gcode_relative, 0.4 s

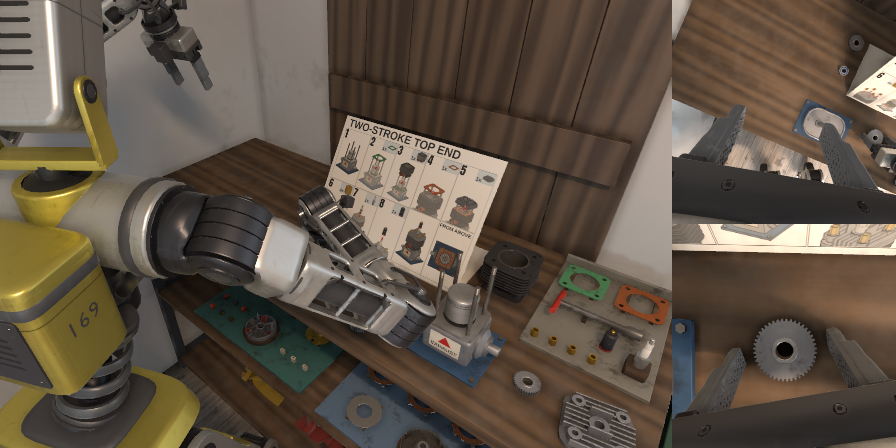R 439 -232 19, 33 -5 -94, -16 -99 0, 81. L 536 118 386, 37 -8 -92, -21 -98 0, 74. Base. Camera -330 -466 679, 79 23 -57, 27 -96 -1

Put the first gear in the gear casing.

T1 G91 G1 X0.5 Y-0.3 Z-1.0 A0.0 B0.0 C0.0 S41.0
